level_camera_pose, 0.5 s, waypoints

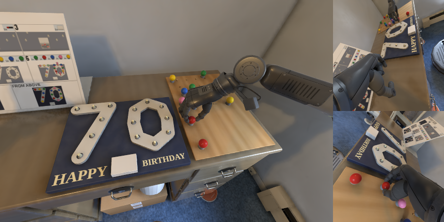R 119 372 300, 0 100 0, -100 0 2, 20, tips 15 29 124, 24 64 126, 6 64 125, -10 40 65, -21 39 59. L -408 258 119, 0 100 0, -74 0 -68, 32, tips 16 -15 108, 16 -79 109, 6 -44 74, -10 -40 66, -21 -39 59. Base. Head -15 33. Camera 411, 6 75 66, 100 -8 0
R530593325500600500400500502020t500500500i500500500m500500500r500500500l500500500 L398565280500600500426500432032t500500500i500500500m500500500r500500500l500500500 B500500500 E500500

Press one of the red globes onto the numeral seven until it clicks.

R529589325500600500400500502004t502518494i499490496m499493497r500500494l501500496 L398564280500600500426500432032t500500501i500499500
